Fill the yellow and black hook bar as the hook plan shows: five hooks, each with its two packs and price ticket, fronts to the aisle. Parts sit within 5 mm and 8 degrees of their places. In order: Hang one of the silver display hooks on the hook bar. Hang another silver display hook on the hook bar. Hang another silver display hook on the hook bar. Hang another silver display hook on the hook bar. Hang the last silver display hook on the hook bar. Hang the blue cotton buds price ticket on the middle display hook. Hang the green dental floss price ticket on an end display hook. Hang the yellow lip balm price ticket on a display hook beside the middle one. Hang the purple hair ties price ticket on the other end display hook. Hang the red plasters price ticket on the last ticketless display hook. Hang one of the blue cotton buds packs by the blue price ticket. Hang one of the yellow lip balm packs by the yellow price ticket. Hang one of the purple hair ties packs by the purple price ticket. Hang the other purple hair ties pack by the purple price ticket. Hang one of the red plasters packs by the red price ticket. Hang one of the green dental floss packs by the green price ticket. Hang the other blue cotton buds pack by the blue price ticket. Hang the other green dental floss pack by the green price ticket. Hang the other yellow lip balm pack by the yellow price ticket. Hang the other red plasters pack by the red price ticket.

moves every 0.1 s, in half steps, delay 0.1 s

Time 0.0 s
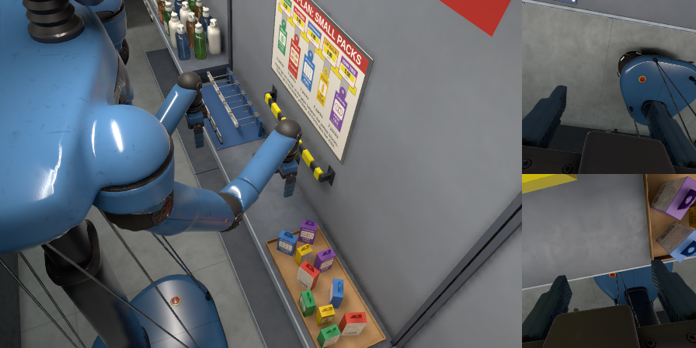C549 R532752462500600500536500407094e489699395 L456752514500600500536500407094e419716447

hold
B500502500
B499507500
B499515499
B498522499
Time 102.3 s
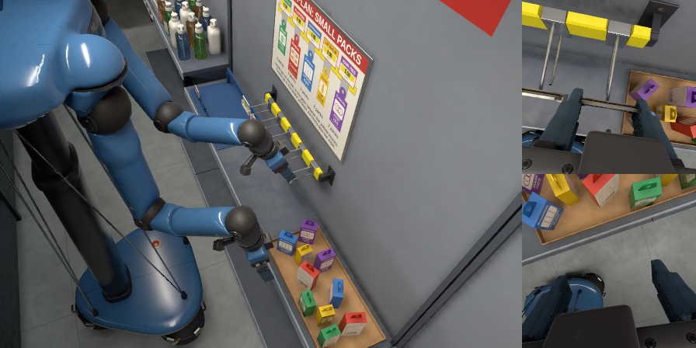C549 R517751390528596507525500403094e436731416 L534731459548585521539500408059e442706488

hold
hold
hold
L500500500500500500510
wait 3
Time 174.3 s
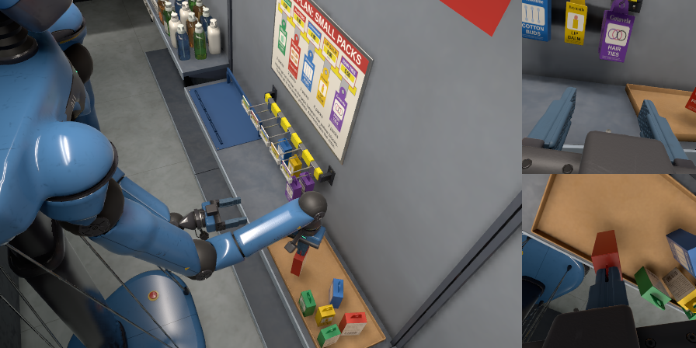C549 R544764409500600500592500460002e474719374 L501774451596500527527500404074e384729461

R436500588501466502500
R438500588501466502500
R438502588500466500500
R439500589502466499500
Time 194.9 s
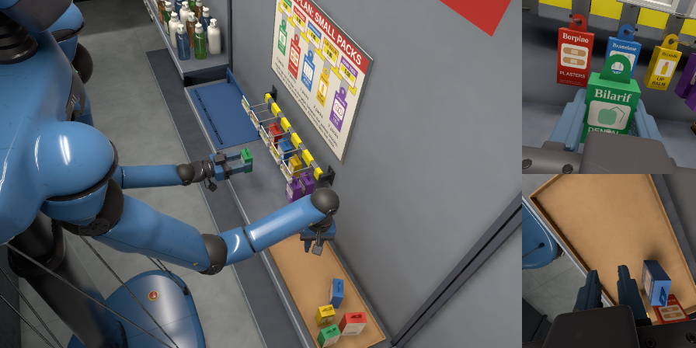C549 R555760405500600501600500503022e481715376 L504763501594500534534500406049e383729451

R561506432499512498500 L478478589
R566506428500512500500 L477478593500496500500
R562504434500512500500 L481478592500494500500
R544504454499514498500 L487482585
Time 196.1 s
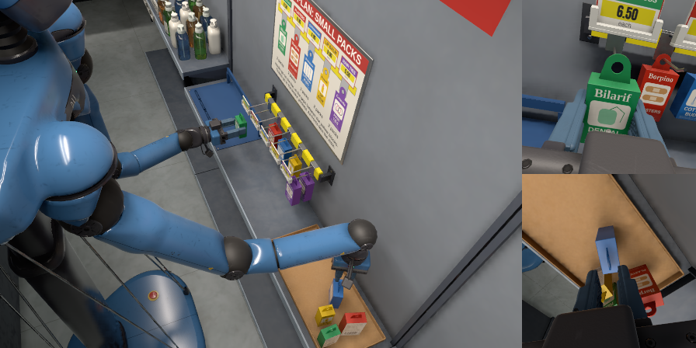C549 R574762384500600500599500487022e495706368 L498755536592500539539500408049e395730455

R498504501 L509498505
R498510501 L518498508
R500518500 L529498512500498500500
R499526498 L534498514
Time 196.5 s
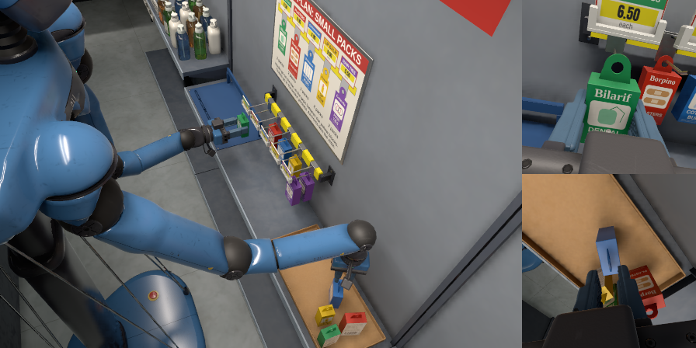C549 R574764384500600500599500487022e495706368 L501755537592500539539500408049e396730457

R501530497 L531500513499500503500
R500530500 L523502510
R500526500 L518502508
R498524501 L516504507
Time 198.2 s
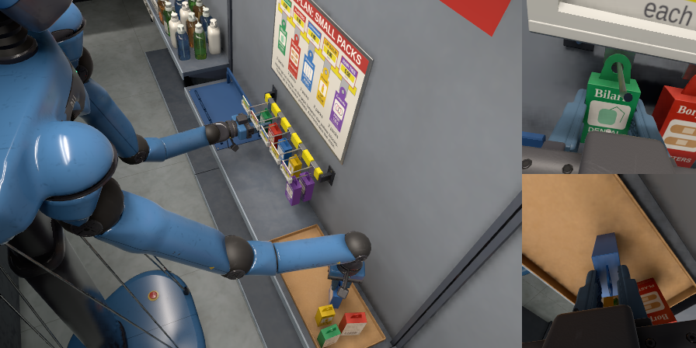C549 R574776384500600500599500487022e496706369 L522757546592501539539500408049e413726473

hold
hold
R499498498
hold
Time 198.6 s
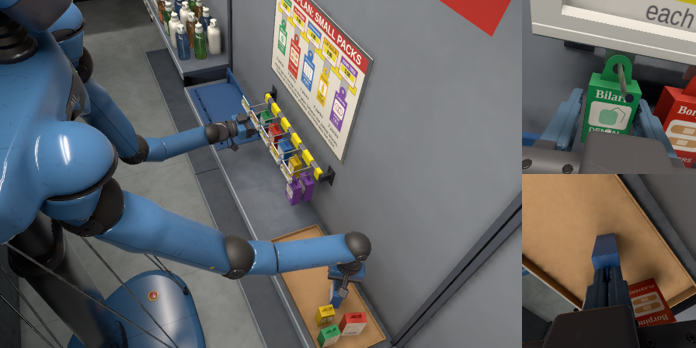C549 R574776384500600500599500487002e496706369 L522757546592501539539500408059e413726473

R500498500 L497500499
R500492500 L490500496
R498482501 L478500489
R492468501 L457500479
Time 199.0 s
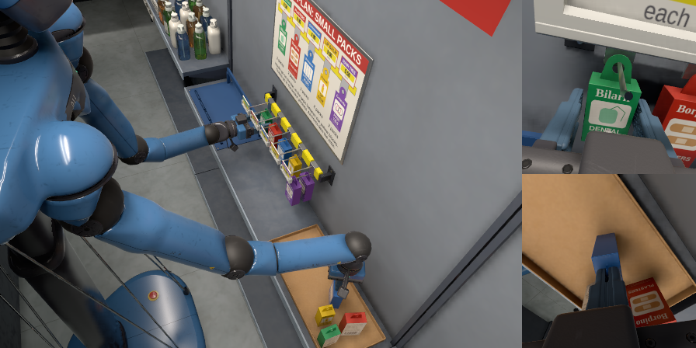C549 R574776384500600500599500487002e496706368 L521757546592501539539500408059e412727472

R481456501 L435498472
R456462503500496500500 L418498462
R431472506500490500500 L416498452501500497515
R411484508501488502500 L437504435
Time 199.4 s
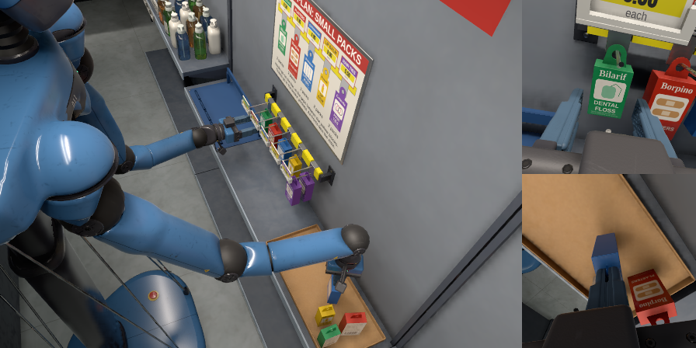C549 R569768385501600500599499488002e490710368 L507757540592501539539500408059e401729462

R403490511501490502500 L463510420500502500500
R407494520499490503500 L488518406500504500500
R416496532499488503500 L502520398502506499500
R433498553501490502500 L506520398
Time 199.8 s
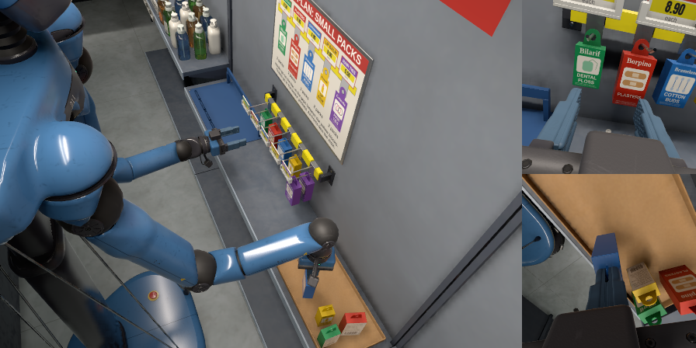C549 R549765388501600500600499496002e473721367 L498759523592501538538500408070e389729450

R449500570500490500500 L508518402499504498500
R458500577500490500500 L506520407499506498500
R464500575501492502500 L506520413500506500500
R467500574501492502500 L506516413
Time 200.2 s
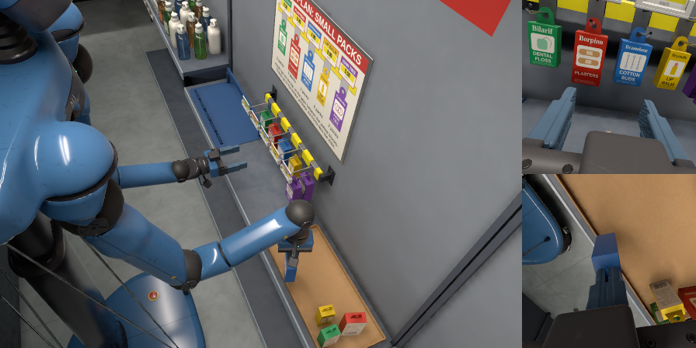C549 R537765402501600500600499504002e466724370 L499764501594500535535500406074e380728449

R468498576500490500500 L505516412500504500500
R464498577502490499500 L505518412502506499500
R459500581503490501500 L507518405502506499500
R460500587501490502500 L508518397500504500500
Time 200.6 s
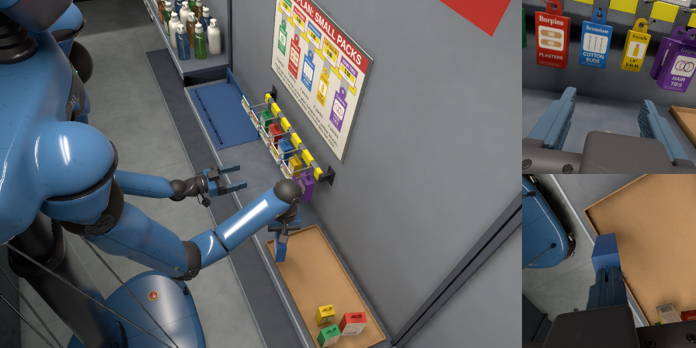C549 R529764419500600500599500511002e464723376 L500768481595500532532500405074e376727454

R460498592500490500500 L507520396500504500500
R457500591500490500500 L507520400500506500500
R458500588502490499500 L505516422
R458498584502490499500 L504510447
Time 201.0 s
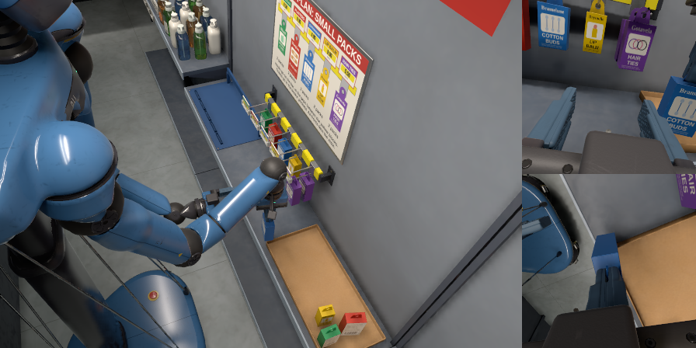C549 R520765439500600499598500519002e464720384 L501772458596500529529500404074e381728461

R466498566500490500500 L504502473500502500500
R476498542501490502500 L501500491
R489498520
R498498505502498499500
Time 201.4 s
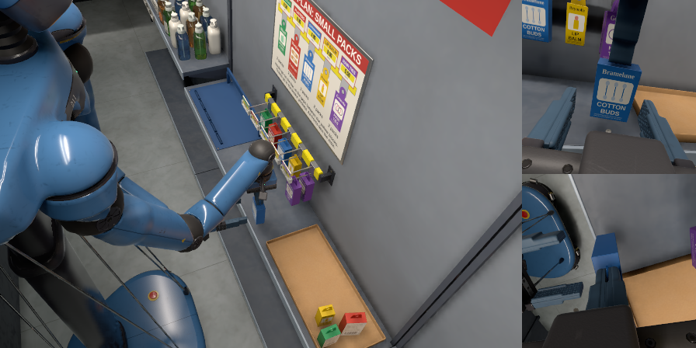C549 R513765454500600499596500526002e464718392 L501774451596500528528500404074e384729461

hold
hold
hold
R500500500
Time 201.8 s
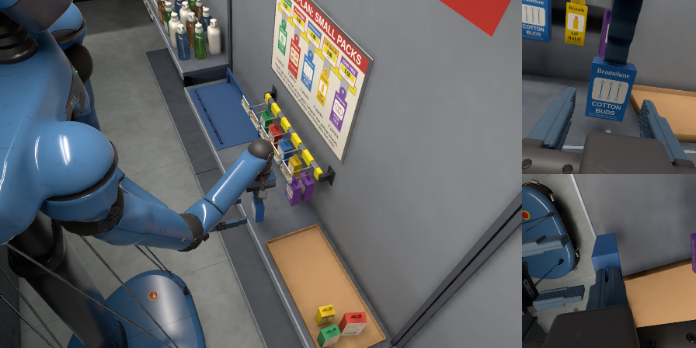C549 R513764454500600500596500527002e464718392 L501774451596500528528500404074e384729461

L505498502
L512498504
L524498505
L535498507
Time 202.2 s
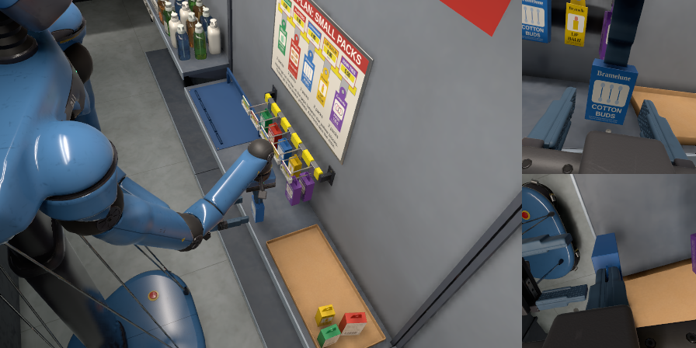C549 R513765454500600500596500527002e464718392 L503774452596500528528500404074e385729461

L541498511
L541498511500502500500
L534500510
L522500506
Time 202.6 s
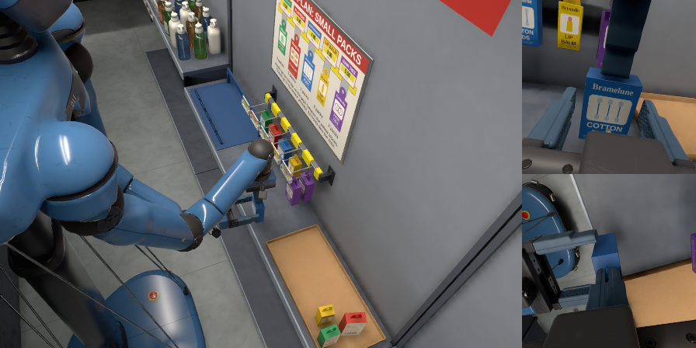C549 R513765454500600500596500527002e464718392 L512773454596500527527500404074e391729458

L512500504
hold
hold
L500498500500500500479
hold
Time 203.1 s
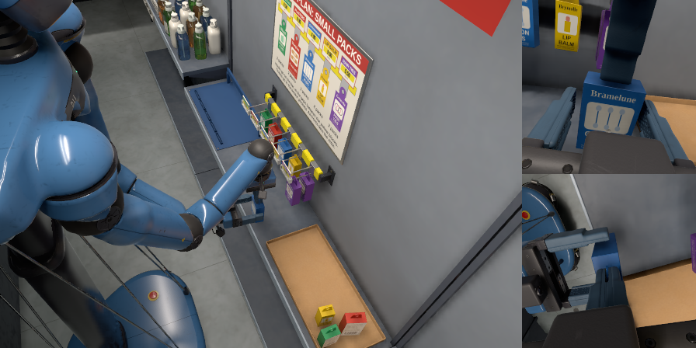C549 R513765454500600500596500527002e464718392 L515773455596500527527500404074e394730457

L500500500
hold
hold
hold
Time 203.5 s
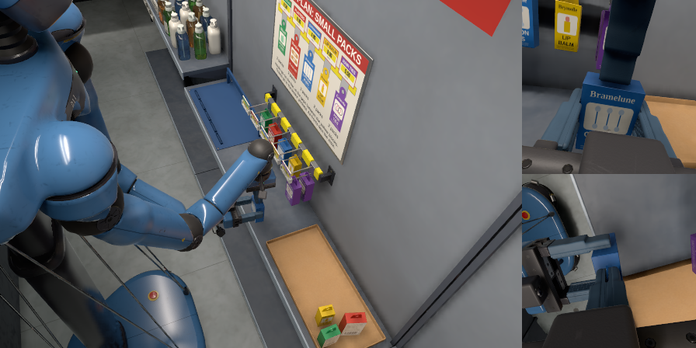C549 R513765454500600500596500527002e464718392 L515773455596500527527500404057e394730457

R500498500500500500520 L498500501500500500495
hold
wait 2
R499500498
hold
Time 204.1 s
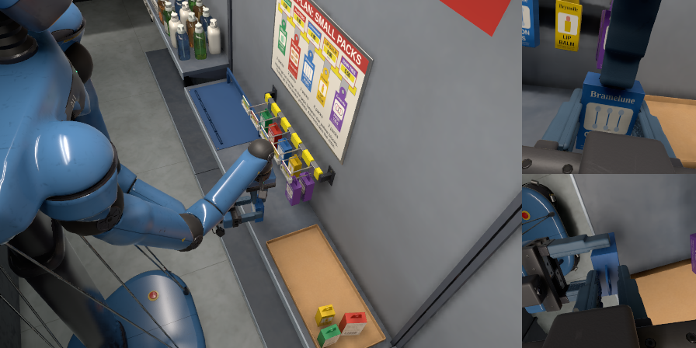C549 R513764454500600500596500527022e464718392 L515773455596500527527500404057e394730457

hold
R502490495
R506478489
R511466474
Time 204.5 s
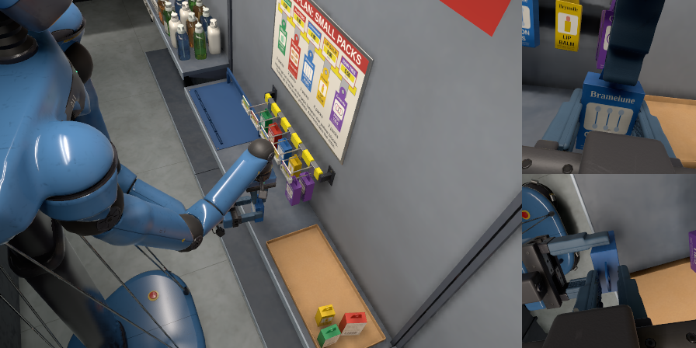C549 R513763453500600500596500527022e464718392 L515773455596500527527500404056e394730457

R517460461 L500498500
R527472444500512500500 L500492511500498500500
R536488429502528499500 L500486526500496500500
R542500423503534497500 L498476548500494500500
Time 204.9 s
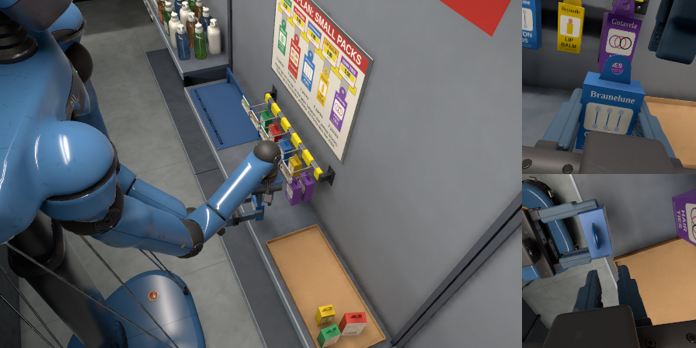C549 R518756443501600501598499521022e465719388 L515772457596500528528500404056e393730457

R545504419503534497500 L496464571500492500500
R544506417501534497500 L495460584499492498500
R542506418500534500500 L496458586499490498500
R542506418498534501500 L496458586500490500500
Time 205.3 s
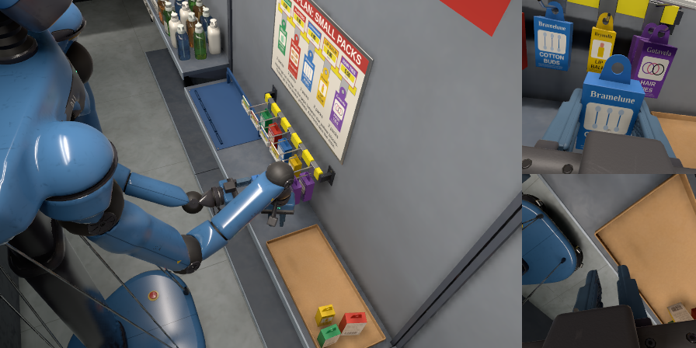C549 R528757425503600503600497494022e465722379 L514765473594500533533499406056e388729457

R544506417498534501500 L498460585500492500500
R544506417498534501500 L498466581500492500500
R542504418499534503500 L501476571
R542504418497534503500 L501486551
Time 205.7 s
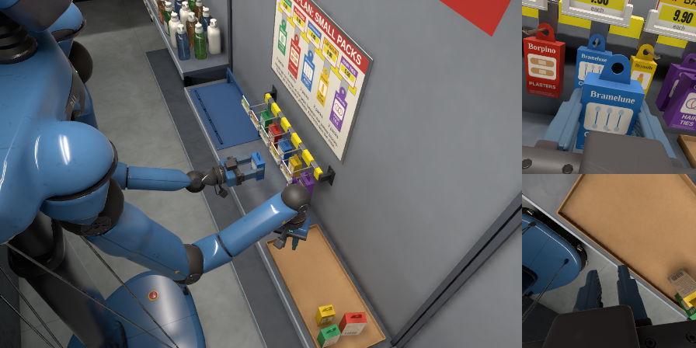C549 R537759406502600501595499468022e467723372 L514757491592500538538500408056e386729455

R543506416497534503500 L502492532
R543506416498534501500 L502498514
R542504418498534501500
R542504418498534501500 L500498500
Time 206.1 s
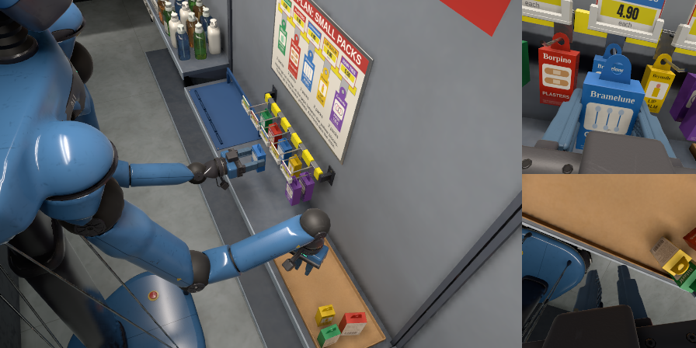C549 R547760388500600500583500444022e472722367 L515756497592500538538500408056e388729454

R542504418500534500500 L500498500
R542506418499534498500
R544506417499534498500
R542506418500534500500
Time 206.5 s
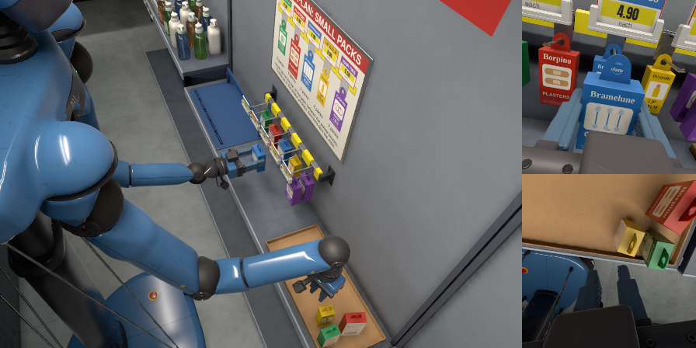C549 R556761369500600500566500424022e478719362 L515755497592500539539500408056e388729454

R542504423500534500500
R531502438497536499500
R520500459497534499500
R510500481499520498500
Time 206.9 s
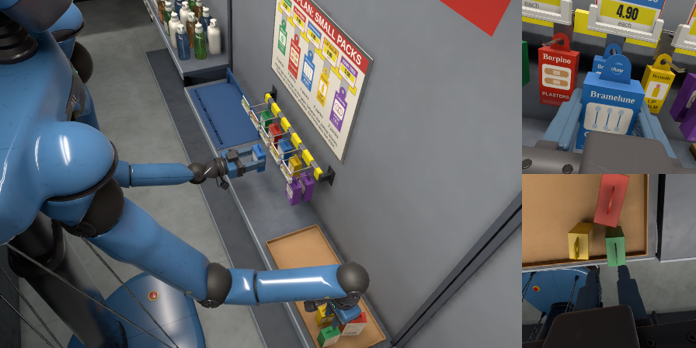C549 R564762354500600500543500410022e484716356 L515755497592500539539500408056e388729454

hold
R498498501500500500500
hold
R500502500
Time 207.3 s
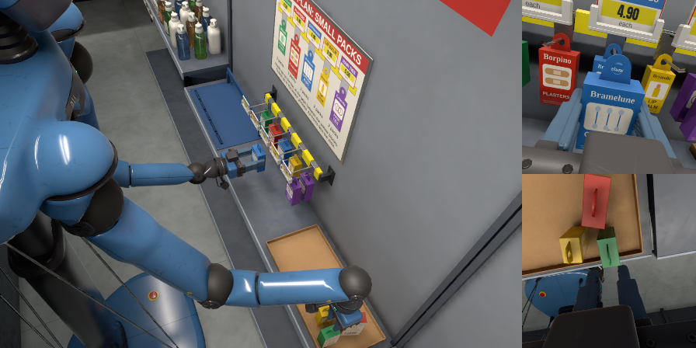C549 R565762352500600500538500407022e485715355 L515755497592500539539500408056e388729454

R502512499 L508498503
R500524500 L516498507
R501538502 L526498511500498500500
R501548502 L532498515
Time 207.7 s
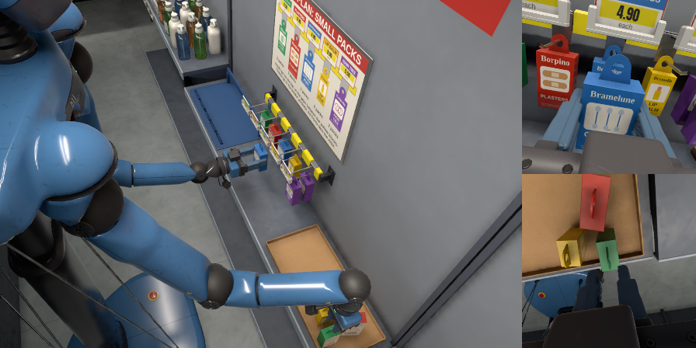C549 R565766352500600500538500407022e485715355 L517755498592500539539500408056e389729455

R500548500 L531498513
R500544500 L523502510
R500532500 L516504508
R498520501 L516504508
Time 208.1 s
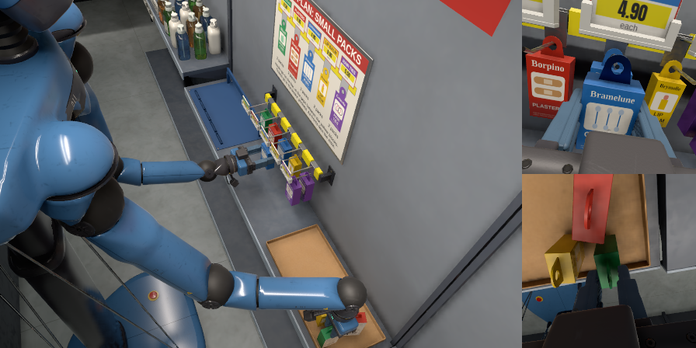C549 R565777353500600500538500407022e485715355 L524755500592500539539500408056e396730456

R497510499 L516504507
L514504507
R500500500 L509504505
L506502504
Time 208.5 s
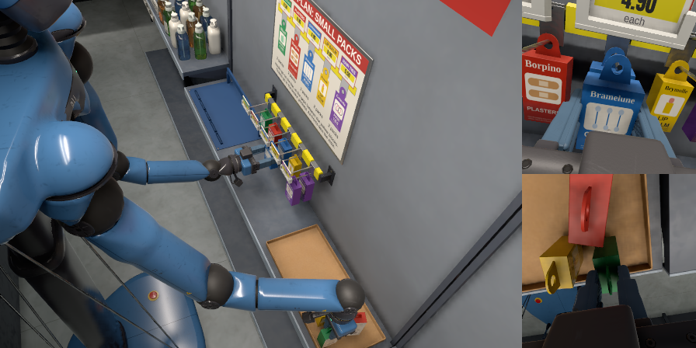C549 R565779352500600500538500407022e485715355 L527757502592500539539500408056e400729458

L503502501
hold
hold
R500500500500500500478 L500500500500500500511
hold
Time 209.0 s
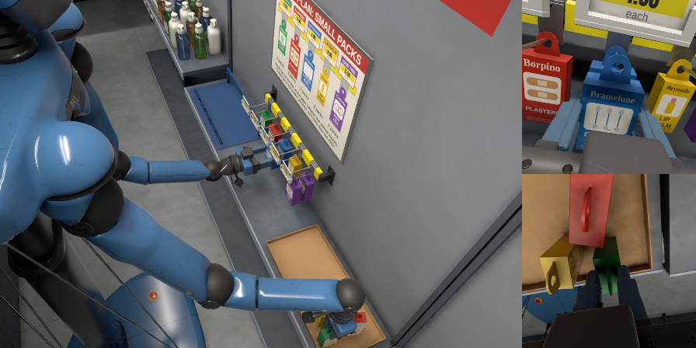C549 R565779352500600500538500407022e485715355 L527757502592500539539500408056e401729458

L500498500
hold
hold
hold
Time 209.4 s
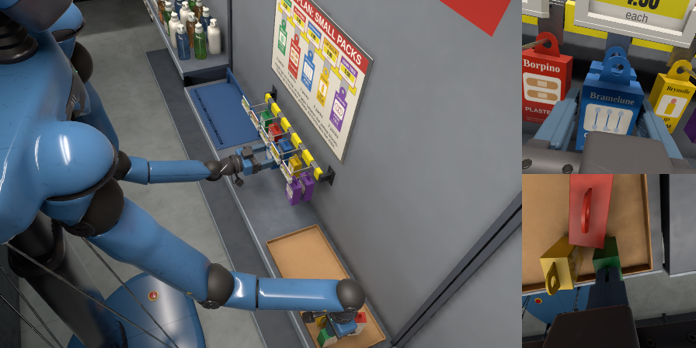C549 R565779352500600500538500407002e485715355 L528757502592500539539500408068e401729458

L497500499
R500492500 L490500496
R500480500 L479500491
R498462501 L460500482
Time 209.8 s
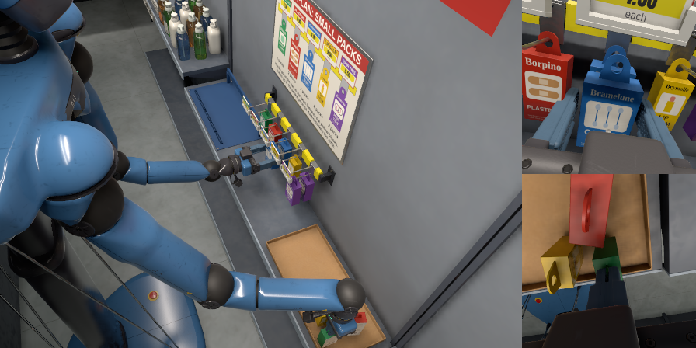C549 R565778352500600500538500407002e485715355 L526757502592500539539500408067e400729458

R498444501 L442502468
R500428500500488500500 L438508448500502500500
R500416500500476500500 L447518427500506500500
R497414503500472500500 L460528413502506499500
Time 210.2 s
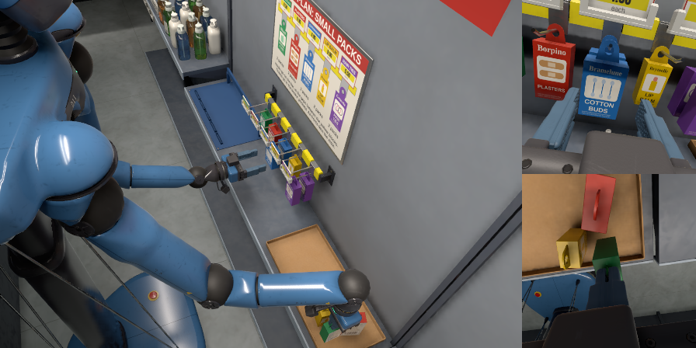C549 R565764353500600500544500410002e485715355 L514759493592501538538499408067e388729455

R494420513499472498500 L472534404501508497500
R485444538499472492500 L475536402500508500500
R472472563498470486500 L475538400500508500500
R461490580501470487500 L475536400500508500500
